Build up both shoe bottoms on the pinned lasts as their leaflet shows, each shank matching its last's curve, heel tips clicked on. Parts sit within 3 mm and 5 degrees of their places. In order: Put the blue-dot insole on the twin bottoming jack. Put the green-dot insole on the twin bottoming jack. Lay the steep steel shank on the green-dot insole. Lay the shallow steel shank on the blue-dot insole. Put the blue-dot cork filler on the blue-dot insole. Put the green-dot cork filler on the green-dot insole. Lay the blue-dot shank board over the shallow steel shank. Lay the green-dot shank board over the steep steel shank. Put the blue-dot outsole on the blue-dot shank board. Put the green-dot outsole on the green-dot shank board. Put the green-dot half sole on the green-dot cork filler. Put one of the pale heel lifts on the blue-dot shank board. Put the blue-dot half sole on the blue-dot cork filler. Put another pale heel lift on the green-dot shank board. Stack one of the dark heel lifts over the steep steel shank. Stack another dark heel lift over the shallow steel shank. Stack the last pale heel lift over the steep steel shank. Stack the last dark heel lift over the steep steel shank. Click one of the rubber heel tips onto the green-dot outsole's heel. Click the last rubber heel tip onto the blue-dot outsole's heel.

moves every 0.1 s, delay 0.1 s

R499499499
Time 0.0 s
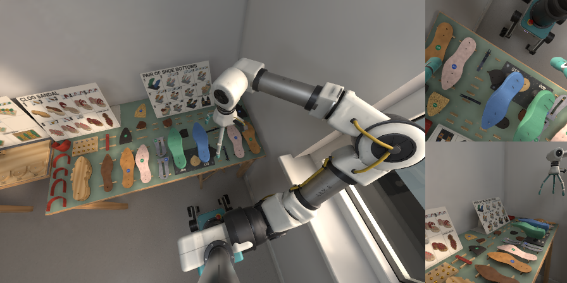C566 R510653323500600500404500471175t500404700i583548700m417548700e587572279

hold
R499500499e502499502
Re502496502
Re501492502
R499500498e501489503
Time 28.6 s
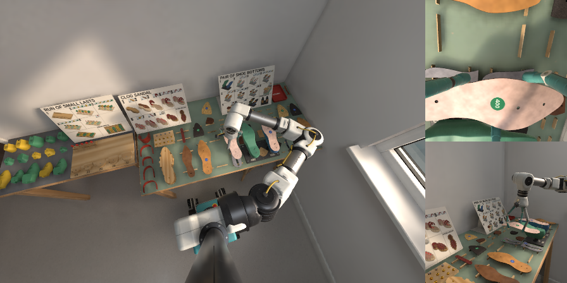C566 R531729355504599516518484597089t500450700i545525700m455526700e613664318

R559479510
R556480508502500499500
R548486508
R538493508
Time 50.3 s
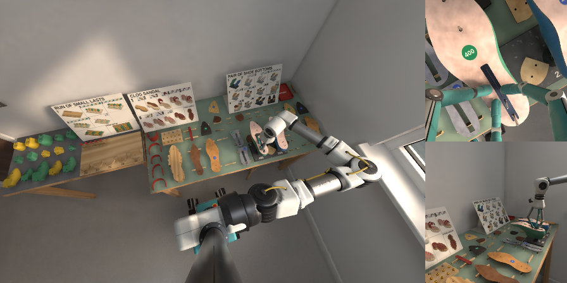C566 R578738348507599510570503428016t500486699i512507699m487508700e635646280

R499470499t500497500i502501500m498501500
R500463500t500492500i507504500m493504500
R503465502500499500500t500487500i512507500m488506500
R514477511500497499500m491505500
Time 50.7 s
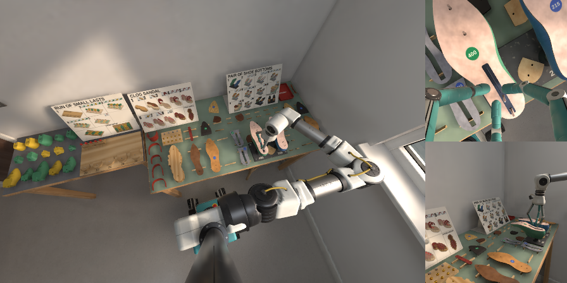C566 R578729348507599511570503429028t500479700i517510700m483510700e635644278

R526489522499495498500
R537498533498493497500
R544501539497491496500
R548502542496488495500
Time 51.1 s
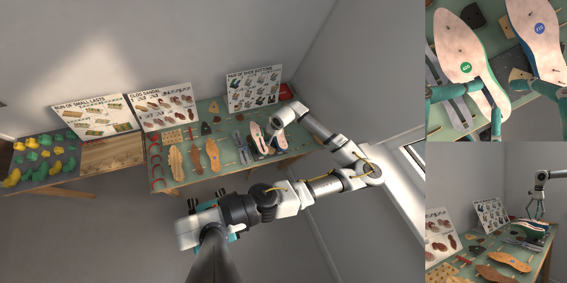C566 R588725357508599509574500433044t500471700i525514700m476514700e635645279

R549502542496487495500
R548502542496486494500
R548502542496485494500
R548501543496485494500
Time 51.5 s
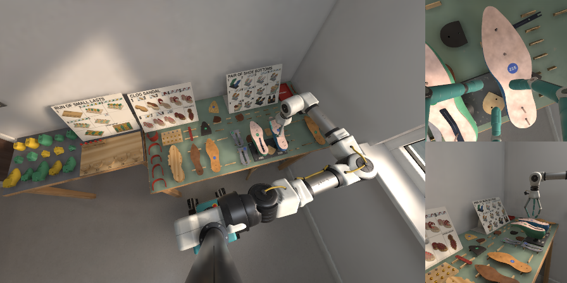C566 R606727371512599505584492446044t500471700i525514700m476514700e632650287

R548501543495485494500
R548501542495485494500
R548502543495484494500e480515537
R548503543494483494500e475511541
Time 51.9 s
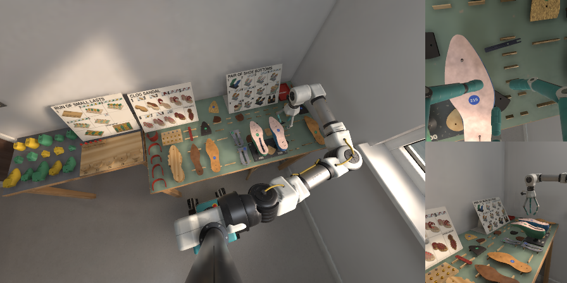C566 R623728386517598501592484463044t500471700i525514700m476514700e627656299

R547506542494482493500e470511546
R545514540495486494500
R541526535
R533540527
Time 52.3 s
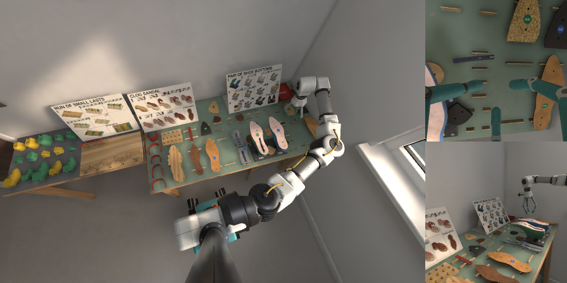C566 R640732401522597497596477482044t500471700i525514700m476514700e615660314

R523549519501499498500
R513548510
R505540504
R501524499
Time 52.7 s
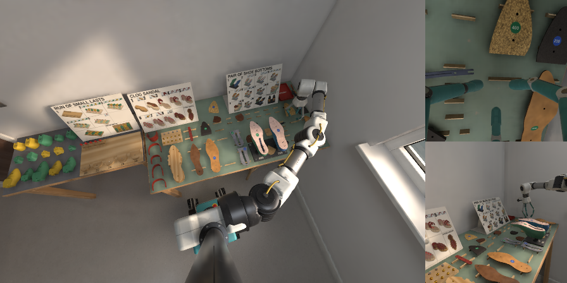C566 R649748407523597497596477484044t500471700i525514700m476514700e605665324

hold
hold
hold
R497508496
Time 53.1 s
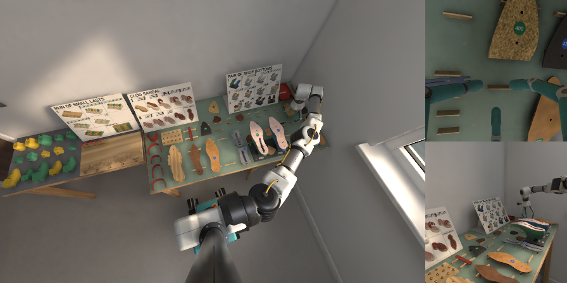C566 R649753408524597498596476484044t500471700i525514700m476514700e605667324

R497518494
R497524494
R497521495
R494514495
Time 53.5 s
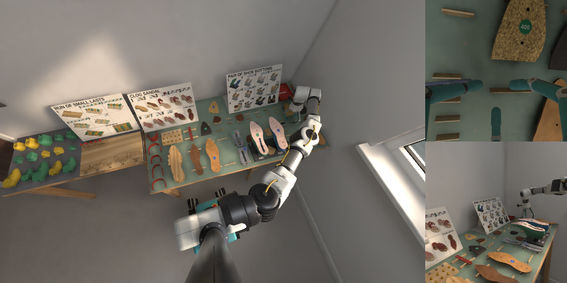C566 R649759407524597497596476484044t500471700i525514700m476514700e604670324

R491508492
R489503487
R489499483
R492492487
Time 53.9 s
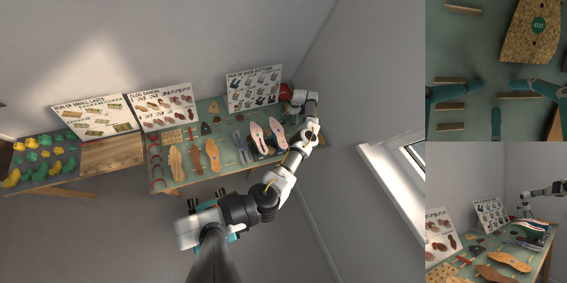C566 R646763405524597498596476484043t500474699i525514700m476514700e609671319

R495482493
R498473498
R499470498
R499477497
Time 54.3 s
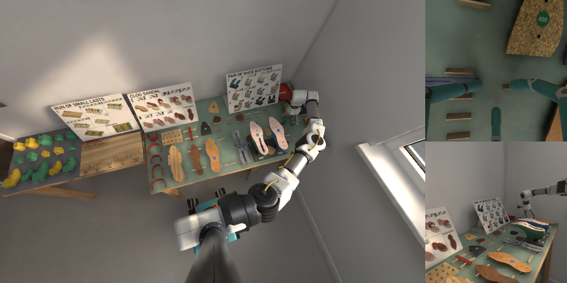C566 R645757403524597498596476484044t500472700i525514700m476514700e612668316

hold
hold
hold
hold
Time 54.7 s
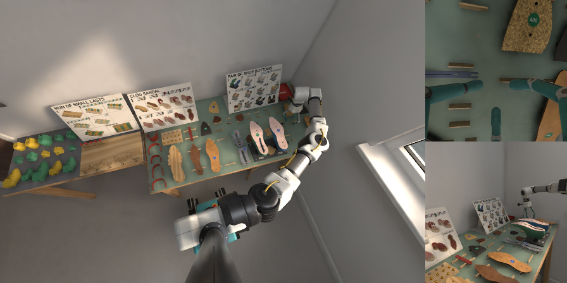C566 R645753403524597498596476484044t500472700i525514700m476514700e613667316

hold
hold
R498497498
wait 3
R495492499t500498500i502501500m497501500
R489487499499500501500t500492500i507504500m493504500
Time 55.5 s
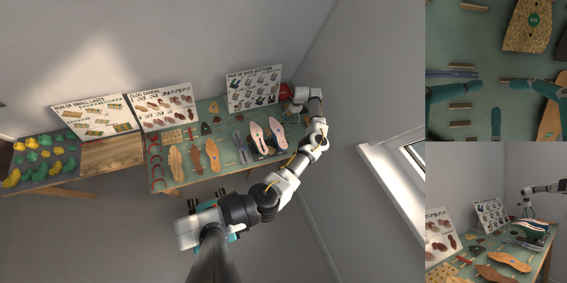C566 R644753403524597498596476484046t500471700i525515700m475514700e613667316

R480486500495501501500t500487500i511506500m489507500
R473491501492501502500i509505500m491505500
R474500501493501502500m495503500
R481506500496500501500m498501500
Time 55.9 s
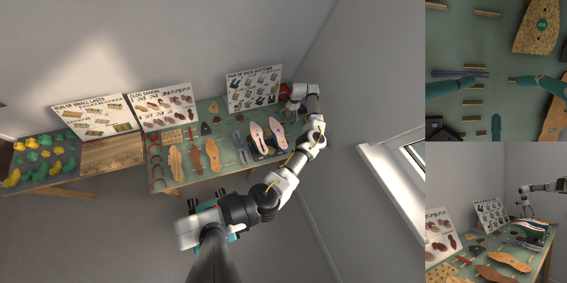C566 R637750403522597491596477484071t500458700i536521700m464521700e608666321

R491506498
hold
hold
hold
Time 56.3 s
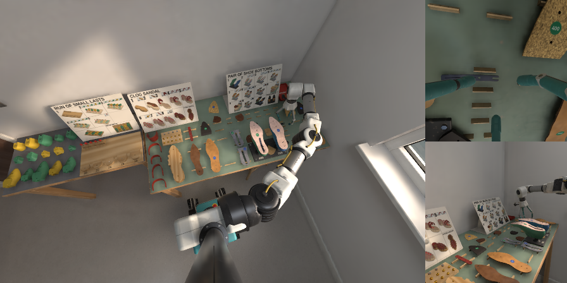C566 R635752403522597490596477485071t500458700i536521700m464521700e607667322

hold
R499509497
R498519497
R498524497
R498521497
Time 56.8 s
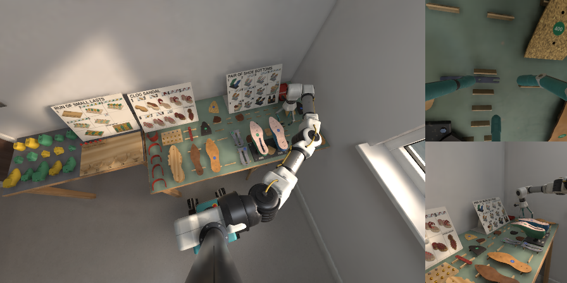C566 R635756403522597490596477485071t500458700i536521700m464521700e606670322

R500514494
R501509489
R504504484
R506499482
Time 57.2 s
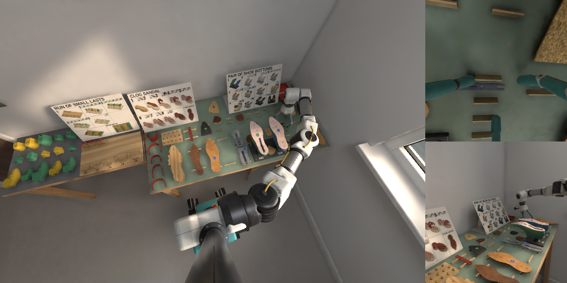C566 R635762402522597490596477485071t500458699i536521700m464521700e608671320

R505492486t500499500
R502483493
R499474498
R499470498
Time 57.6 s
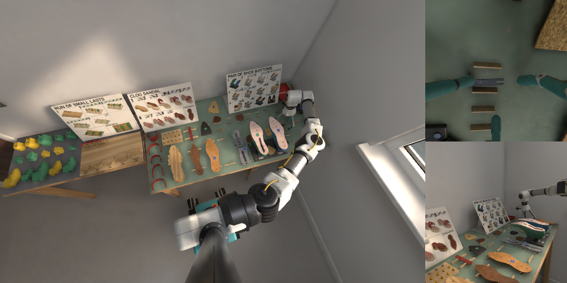C566 R636759398522597490596477485072t500457699i536521700m464521700e612669317

R499477497
hold
R499495498
hold
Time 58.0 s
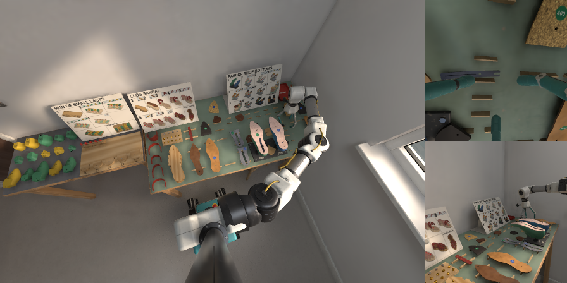C566 R636752398522597490596477485072t500457699i536521700m464521700e613667316

hold
R495493498501501501500t500506500i495497500m505497500
R490490498502501504500t500511500i490494500m510494500
R483492498506502512500t500512500i489494500m511494500
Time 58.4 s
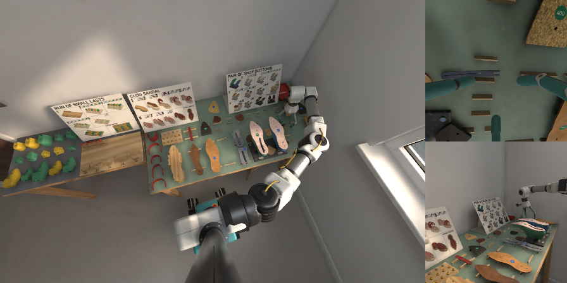C566 R635752398521597490596478484065t500462700i533519700m466519700e614666315

R478498498509503519500t500512500i489494500m511494500
R480506497509503518500t500512500i489494500m511494500
R484511498506502512500t500512500i490494500m511494500
R490509499t500504499i495497499m505497499
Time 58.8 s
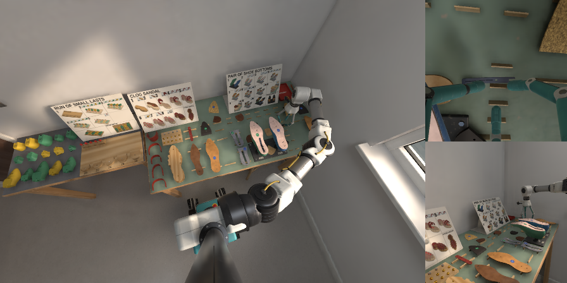C566 R628752398503600499598497480030t500479700i519511700m481511700e618667310

R494504500501500502500t500501500i499499500m501499500
Rt500502499i498498499m502498499
Rt500505499i495497498m506497498
Rt500499500i500501500m500501500
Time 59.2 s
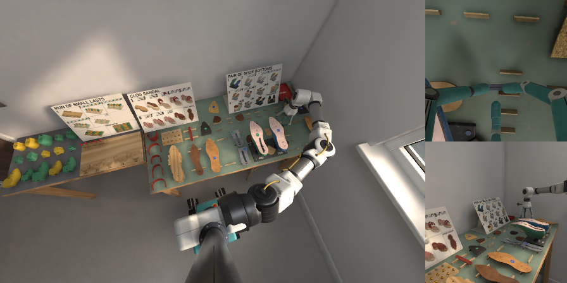C566 R626754399500600500598500480020t500483699i514508699m486508699e618668309

R499496498t500502500i497498500m503498500
R499484498t500499501i501501501m499500501
R499472498t500503499i497498499m504498499
R499468498500505500500t500500501i502501501m498501501
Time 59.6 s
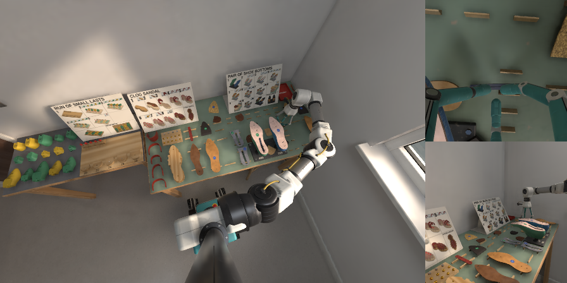C566 R626752398500600500598500480016t500484699i512507699m489507699e619666309

R499472499500512500500
R499482500500524501500t500499501
R498489501499534502500
R498495500499541502500
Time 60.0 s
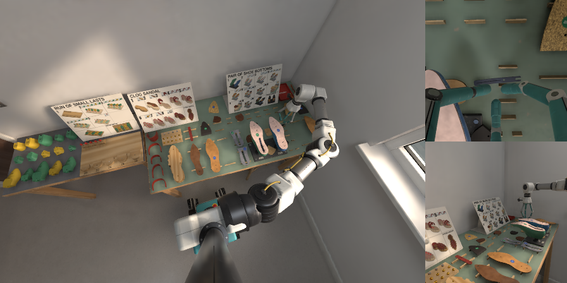C566 R626743399499600500593501463018t500485700i513508699m487507700e619664309

R498497500499544502500
R498497500498544502500
R498497501498545502500
R497498501498545501500
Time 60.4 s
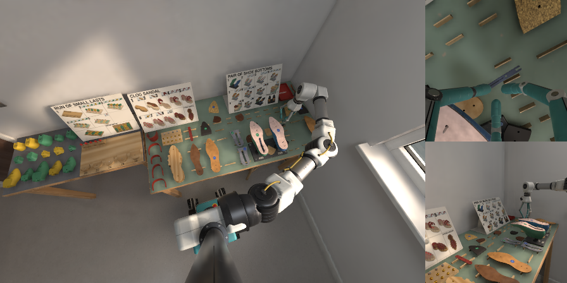C566 R625743399496600499561502421018t500485700i513508700m487507700e618665310

R497498501498545501500
R498498501497545501500
R498498501497545502500
R498499501496545501500
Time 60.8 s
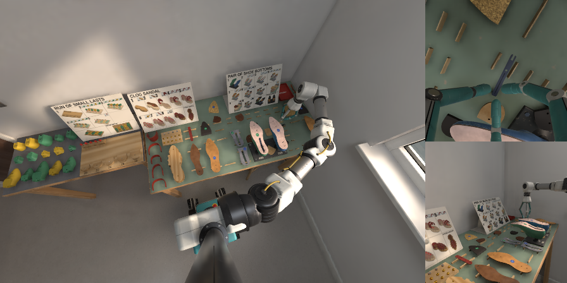C566 R625743400494600499511499401018t500485700i513508700m487507700e616666312

R498500500496544501500
R498500500496544501500
R498501500496542501500
R498505500497534501500
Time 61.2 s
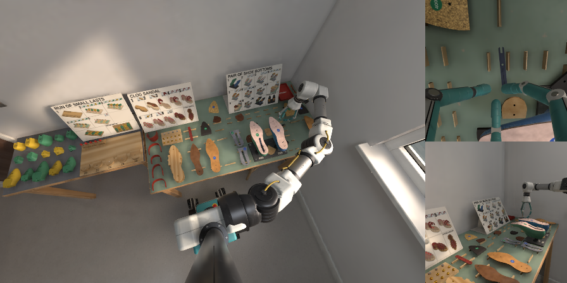C566 R624743401491600498458494410018t500485700i513508700m487507700e615666314

R498511499498524500500
R498520499499513500500
R498525498
R499520498
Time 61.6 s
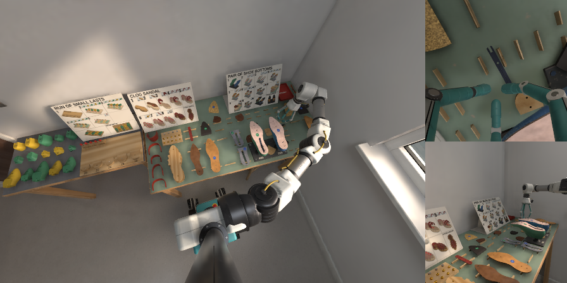C566 R624748402490599498435491425018t500485700i513508700m487507700e613669315

hold
hold
R499498498
hold
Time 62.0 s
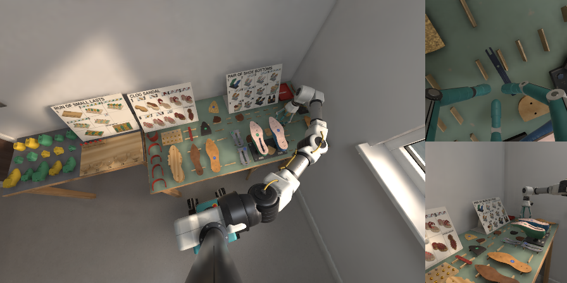C566 R624753401490599498434491425018t500485700i513508700m487507700e613670315

R499500498
R500507494
R500516490
R501521488
R501521490
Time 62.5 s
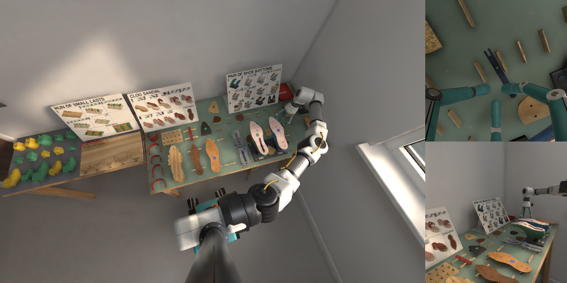C566 R624756400490599497434491425018t500485700i513508700m487507700e614672313

R501519493
R499516495
R499510497
hold
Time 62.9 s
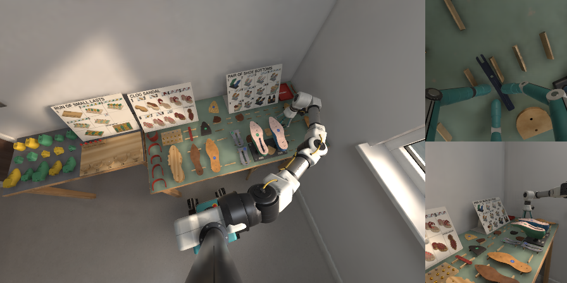C566 R624764398490599498434491425018t500485700i513508700m487507700e614674312

Rt500499500
Rt500502500i498499500m503499500
R499500498t500504500i496498500m505497500
Ri496497500
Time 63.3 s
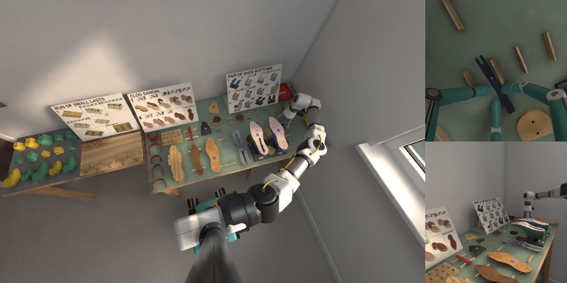C566 R625764398490599498434492425015t500486699i512507700m489507700e614674313

Rt500504500i496497500m505497500
Rt500504501i496497500m505497500
Rt500504501i499500500m505497500
Rt500505500m501501499
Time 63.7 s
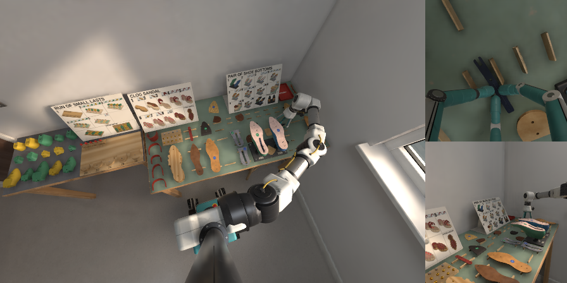C566 R625764398490599498434492425006t500491700i510505700m493503700e614674313

Rt500503499i495497498m505499498
Rt500506497i490494496m510495496
Rt500506497i489493496m511495496
hold
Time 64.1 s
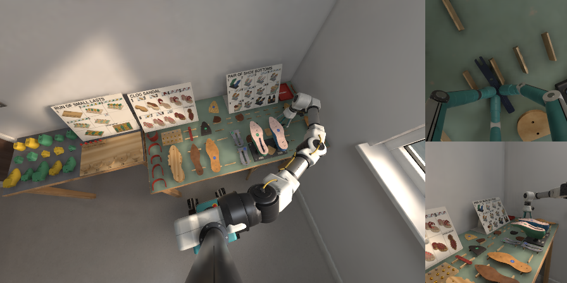C566 R625764398490599498434492425004t500493699i510506700m494501699e614674313

R499499498
R499498498
R498497498
R498496498
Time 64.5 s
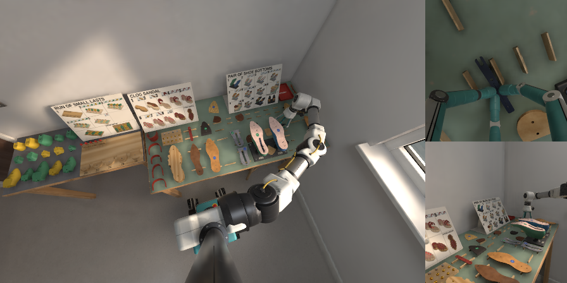C566 R625764398490599498434491425003t500493699i510506700m495501699e614674313

R499494498
R499493498
R499494498
hold
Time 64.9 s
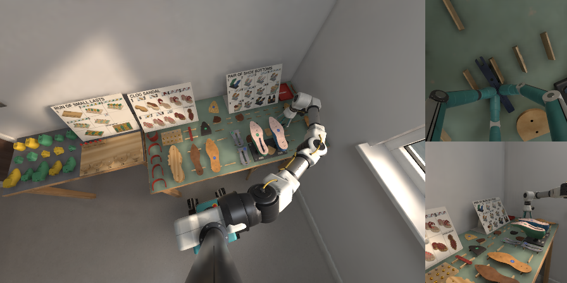C566 R625763398490599498434491425003t500494699i510506700m495501699e614674312

R499497498
hold
hold
R498490500
R498480502
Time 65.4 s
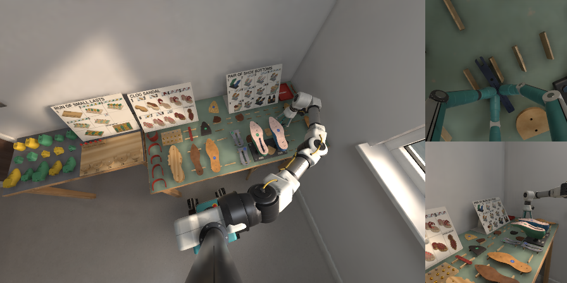C566 R624762398490599497434491425003t500494699i510506700m495501699e614673312

R497464506
R496452508
R496442506
R497438500
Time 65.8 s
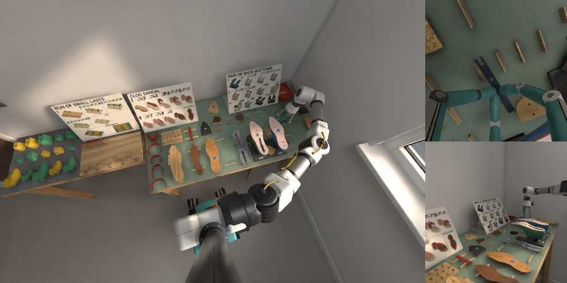C566 R624748401490599498434491425003t500494699i510506700m494501699e614668314

R497442487500503500500
R496452476499508500500
R494468469499521500500
R494482468499533501500
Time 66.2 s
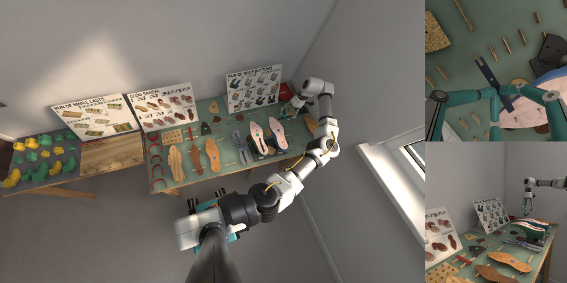C566 R623730395490599498427492432003t500494699i510506700m495501699e621661306

R493491467499541502500
R493495465499544503500
R493496463498545504500
R493497463498545504500
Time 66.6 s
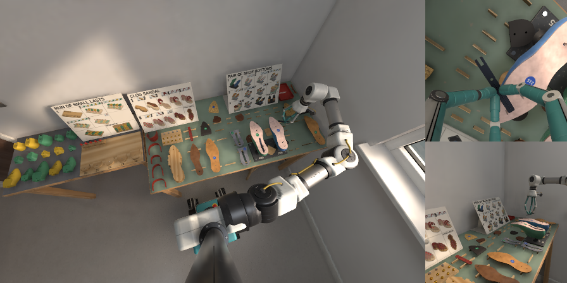C566 R620728384489599503403490477003t500494699i510506700m495501699e630654292

R493497464498545505500
R493497464498545505500
R493497462497545506500e508467464
R493497460497545507500e506469463
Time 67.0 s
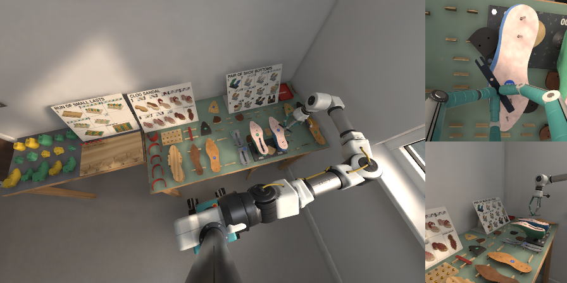C566 R618728372487599508406485531003t500494699i510506700m495501699e634641278

R492497460497541507500
R493498463497536506500
R494504472498523504500t500504498i490494496m508497497
R496511483t500503499i492495497m507498498
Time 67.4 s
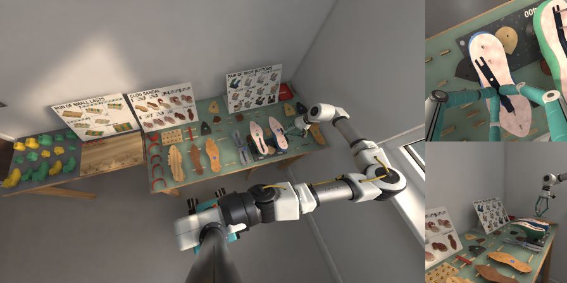C566 R616728361484598512430481568003t500494699i510506700m494501699e635631266

R498510492500503501500
R499505497
hold
hold
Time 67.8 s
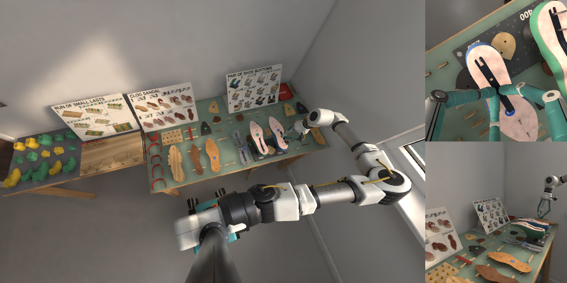C566 R615731359484598512432480570003t500493699i510506700m495501700e635630265

Rm507498497
hold
hold
R499499499
hold
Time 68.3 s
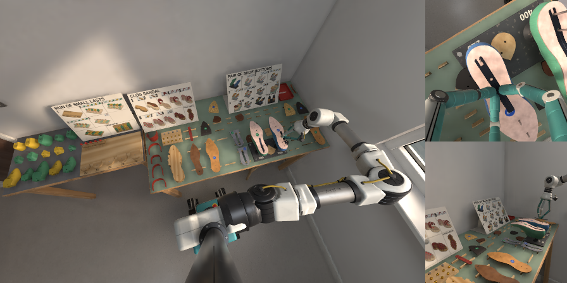C566 R615731359484598512432480570003t500493699i510506700m495501699e635630265

hold
R499502498502500499500
R498504497504501498500
R498506497504501499500
R499507498503500499500
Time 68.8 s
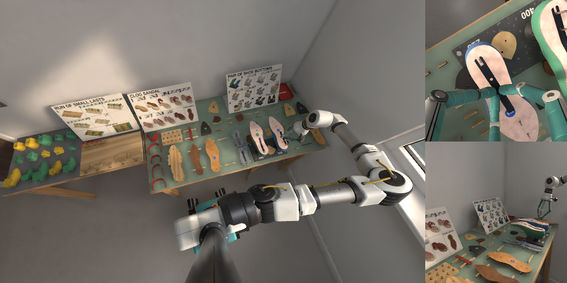C566 R615732359485598515432479570003t500493699i510506700m495501699e635629264

R499509499
R499510500
R499511499
R499511499
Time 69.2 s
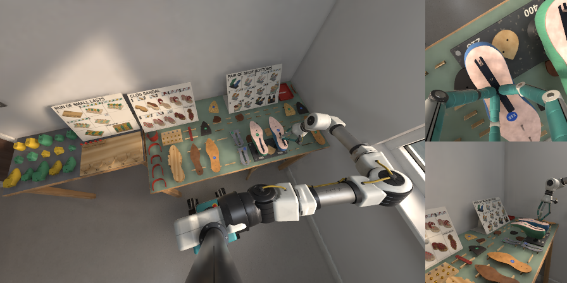C566 R615736359486598516431478569003t500493699i510505700m495501699e635630265

R499508499
hold
hold
hold
